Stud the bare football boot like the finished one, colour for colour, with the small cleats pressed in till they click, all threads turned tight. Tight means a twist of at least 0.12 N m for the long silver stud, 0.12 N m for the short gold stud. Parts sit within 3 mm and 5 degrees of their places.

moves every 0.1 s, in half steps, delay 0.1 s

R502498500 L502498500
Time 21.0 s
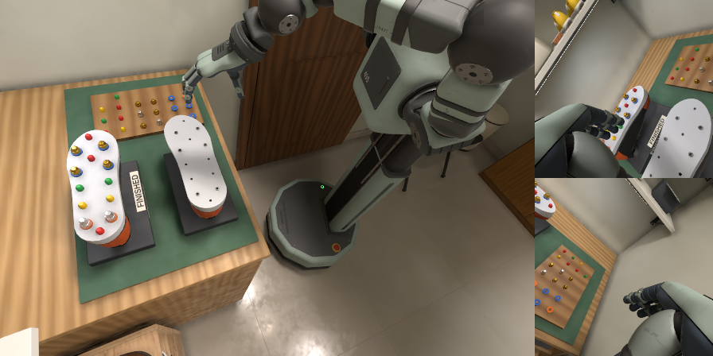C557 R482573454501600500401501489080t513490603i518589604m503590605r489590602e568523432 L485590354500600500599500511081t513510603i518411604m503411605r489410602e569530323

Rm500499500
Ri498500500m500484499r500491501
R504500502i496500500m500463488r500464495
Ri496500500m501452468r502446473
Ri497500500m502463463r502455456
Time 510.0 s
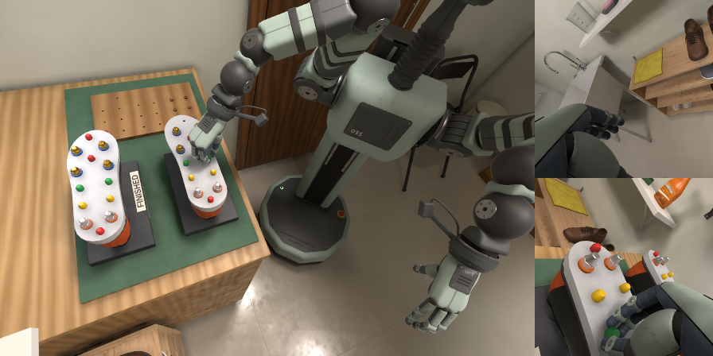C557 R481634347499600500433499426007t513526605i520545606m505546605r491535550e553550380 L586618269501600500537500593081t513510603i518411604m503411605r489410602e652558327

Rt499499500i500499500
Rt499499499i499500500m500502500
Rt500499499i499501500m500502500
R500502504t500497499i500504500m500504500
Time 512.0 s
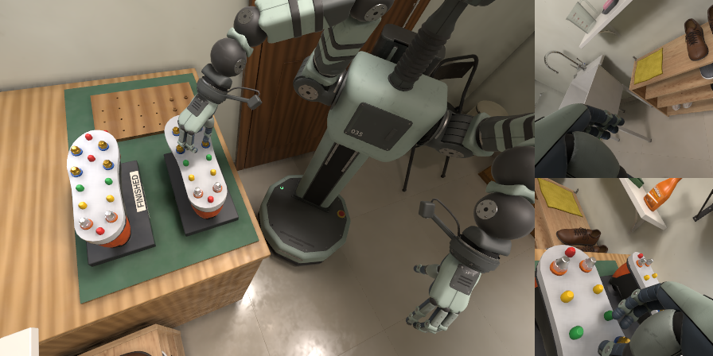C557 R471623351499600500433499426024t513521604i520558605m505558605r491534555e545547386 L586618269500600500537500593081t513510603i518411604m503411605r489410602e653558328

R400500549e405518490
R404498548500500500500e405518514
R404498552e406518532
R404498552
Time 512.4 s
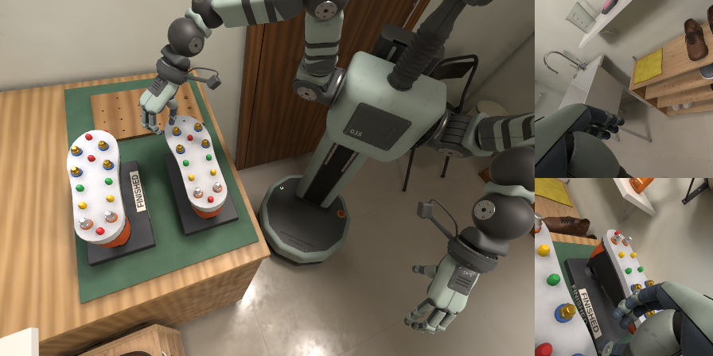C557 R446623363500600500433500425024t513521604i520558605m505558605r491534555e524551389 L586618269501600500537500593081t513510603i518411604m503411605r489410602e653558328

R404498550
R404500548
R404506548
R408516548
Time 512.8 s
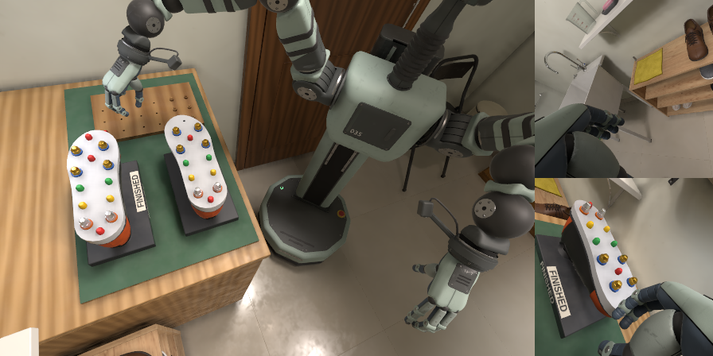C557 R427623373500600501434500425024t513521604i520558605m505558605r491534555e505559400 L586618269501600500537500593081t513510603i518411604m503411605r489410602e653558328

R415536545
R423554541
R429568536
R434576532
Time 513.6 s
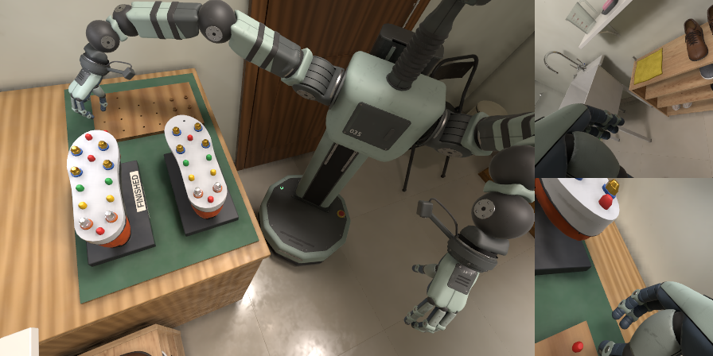C557 R397654388500600501434501425024t513521604i520558605m505558605r491534555e479593414 L586618269501600500537500593081t513510603i518411604m503411605r489410602e653558328

R500552502
R504538502
R504524502
R504516502
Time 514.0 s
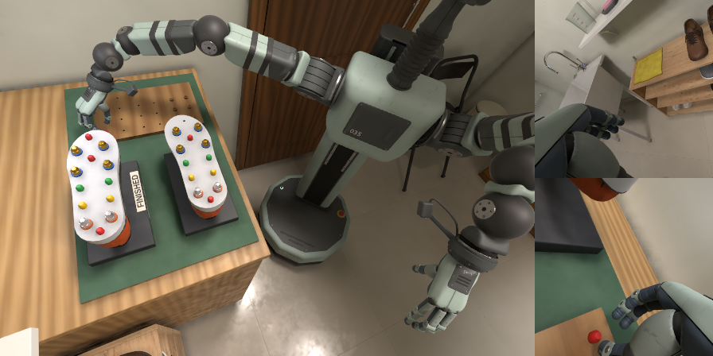C557 R396665388500600501434500425024t513521604i520558605m505558605r491534555e477598414 L586618269501600500537500593081t513510603i518411604m503411605r489410602e653558328

hold
hold
R504496500
hold
hold
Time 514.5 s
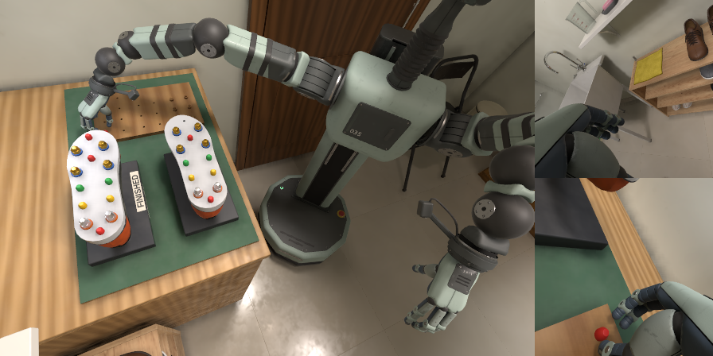C557 R396667388500600501434500425024t513521604i520558605m505558605r491534555e477599414 L586618269501600500537500593081t513510603i518411604m503411605r489410602e653558328

hold
R506496500
hold
hold
hold
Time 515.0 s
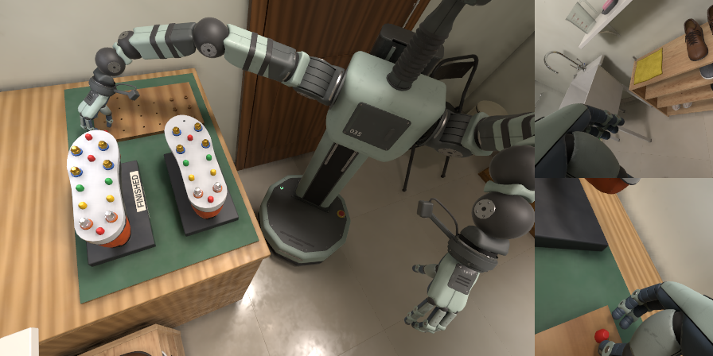C557 R397666388499600501434500425024t513521604i520558605m505558605r491534555e477598414 L586618269501600500537500593081t513510603i518411604m503411605r489410602e653558328

R504506504
R504514504
R504514502
R504512500
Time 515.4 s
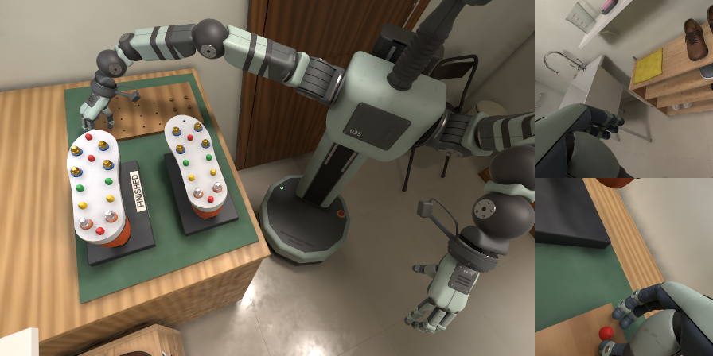C557 R397669388500600501434500425024t513521604i520558605m505558605r491534555e477599414 L586618269501600500537500593081t513510603i518411604m503411605r489410602e653558328

R504508502
R504504502
hold
hold
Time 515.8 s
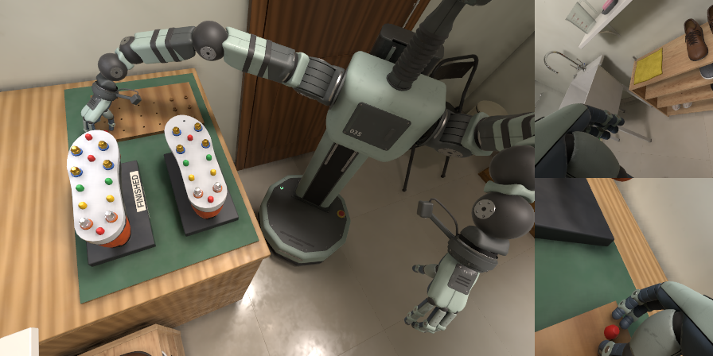C557 R397671388500600501434500425024t513521604i520558605m505558605r491534555e477600414 L586618269501600500537500593081t513510603i518411604m503411605r489410602e653558328

Rt500501500m500499500
Rt500504500i500497500m500496500
hold
Rt500504500m500496500
Rt500504500i500497500m500496500
Rt500504500i500497500m500496500
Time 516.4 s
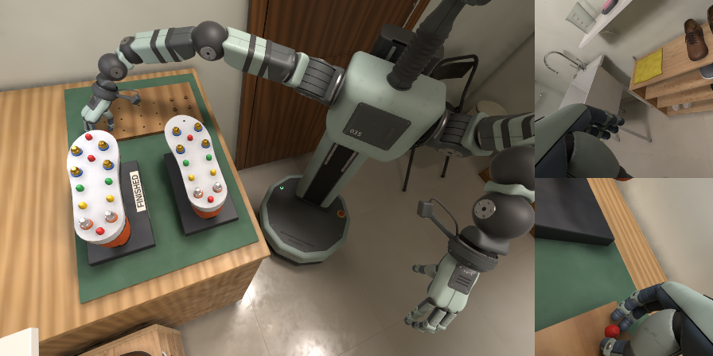C557 R397671388500600501434500425016t513525604i520555605m505553605r491534555e477600414 L586618269501600500537500593081t513510603i518411604m503411605r489410602e653558328

Rt500504500m500496500
Rt499504500i500497500m500496500
Rt499504500i500497500m500496500
Rt500499500i500497501m500501500
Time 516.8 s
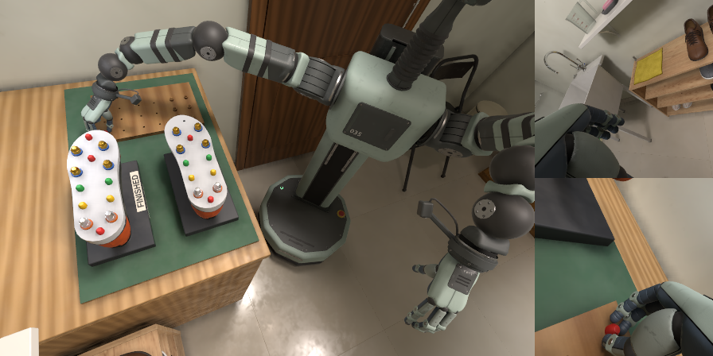C557 R397671388500600501434500425009t513529605i520551605m505549605r491534555e477600414 L586618269501600500537500593081t513510603i518411604m503411605r489410602e653558328

Ri500496501
Rt500503499i499500500m500499499
Rt500508498i499499499m500496499r500500499
Ri499501499r500500498
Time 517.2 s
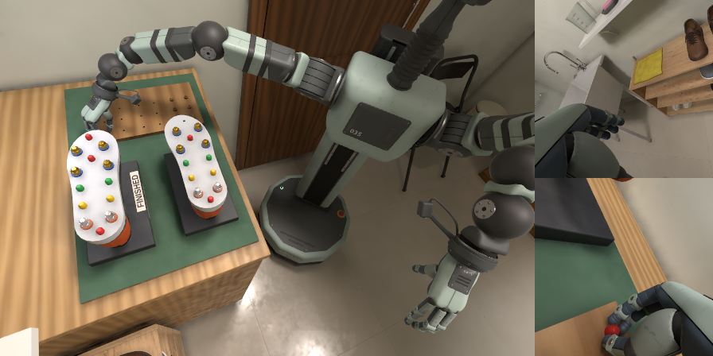C557 R397671388500600501434500425008t513529605i520550606m505549605r491534555e477600414 L586618269501600500537500593081t513510603i518411604m503411605r489410602e653558328

Rt500506498i500499499
Rt500505499r500500498
Rt500504499i500498499r500500498
hold
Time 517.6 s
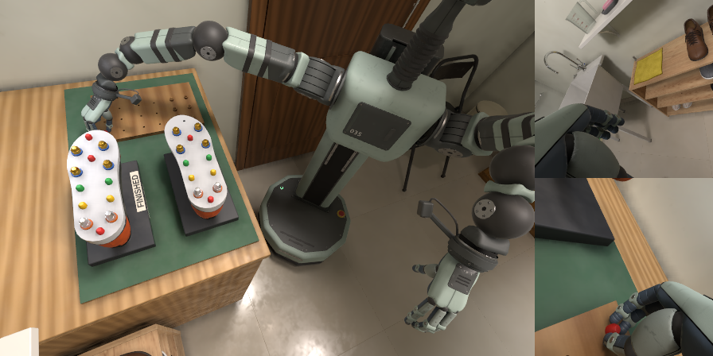C557 R397671388500600501434500425008t513530605i520551605m505549605r491534552e477600414 L586618269501600500537500593081t513510603i518411604m503411605r489410602e653558328

hold
R502490502
R502482502
R504472502
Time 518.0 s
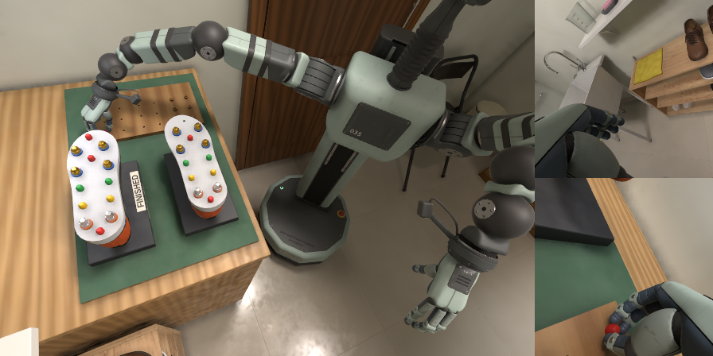C557 R397670388500600501434500425008t513529605i520551605m505549605r491534551e477600414 L586618269501600500537500593081t513510603i518411604m503411605r489410602e653558328

R506462500
R506448500
R508436501
R516420499
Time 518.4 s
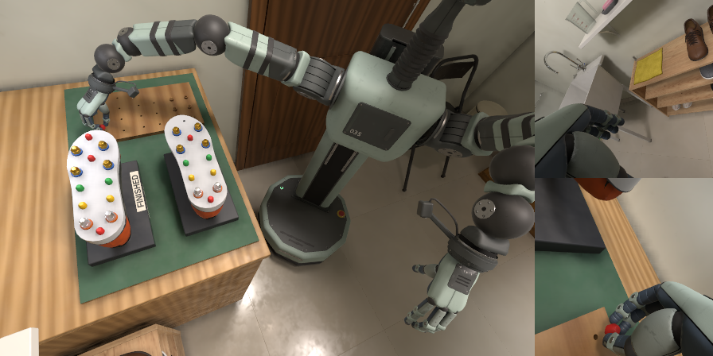C557 R397661388499600501434500425008t513529605i520551605m505549605r491534551e479593414 L586618269501600500537500593081t513510603i518411604m503411605r489410602e653558328

R526410498
R542410493
R559422491
R575432490
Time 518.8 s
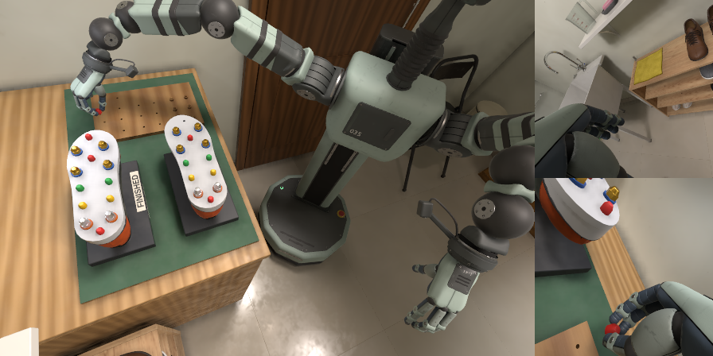C557 R405640386499600500434500425008t513529605i520551605m505549605r491534551e487576411 L586618269501600500537500593081t513510603i518411604m503411605r489410602e653558328

R583442489
R585446487
R585446487t500505499r500501499
R585450487t500506499m500496499e571450460
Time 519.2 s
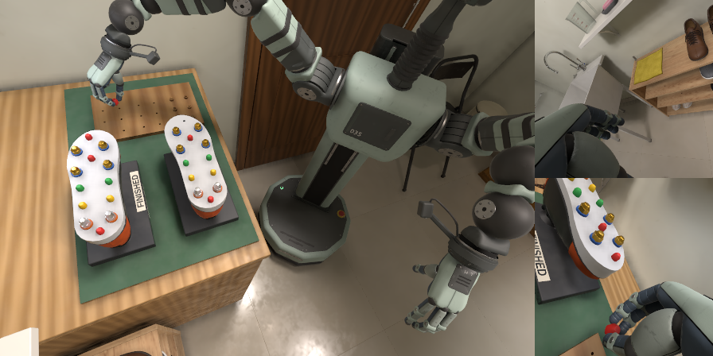C557 R421629384499600500433499426008t513529605i520551605m505549605r491534551e503559404 L586618269501600500537500593081t513510603i518411604m503411605r489410602e653558328

R589456487m500496498e573458456
R593468486t500506498r500500499e574466450
R597480486e574476446
R599492484e576482449
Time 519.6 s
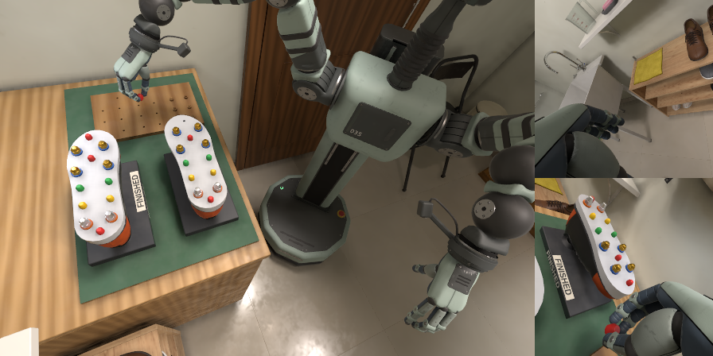C557 R441621380499600500433499426007t513530605i520551605m505549605r491535550e520551392 L586618269501600500537500593081t513510603i518411604m503411605r489410602e652558328

R595502484
R579518489
R560530493
R532534497
